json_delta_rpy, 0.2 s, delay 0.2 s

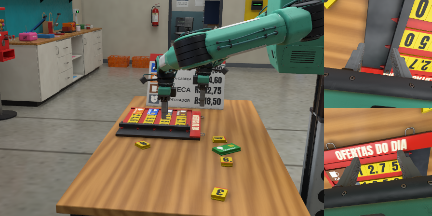R 407 -52 991, 0 -1 -100, -3 100 -1, 70. L 557 72 962, 1 0 -100, 4 -100 0, 50. Base. Camera 369 1495 1403, 13 -95 -28, -99 -14 1

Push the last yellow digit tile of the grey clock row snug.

{"right": {"position": {"x": -0.2, "y": 0.4, "z": 0.1}}, "left": {"position": {"x": -24.4, "y": 22.5, "z": 10.5}, "grip": 0.64}}
